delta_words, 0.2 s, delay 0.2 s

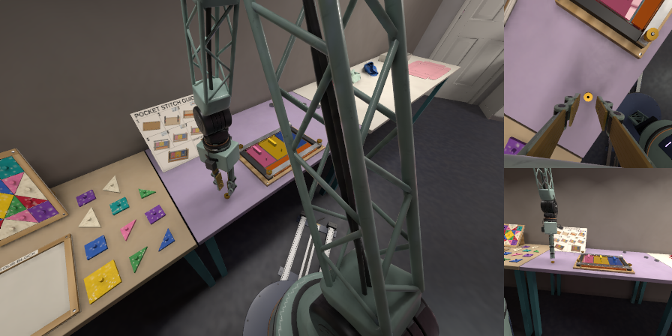R -112 629 464, 0 100 1, 88 0 -47, 43. Base. Head -13 48. Camera 705, 0 74 67, 100 0 0

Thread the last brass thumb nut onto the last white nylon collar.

R down 4 tipaway 0 B500500500
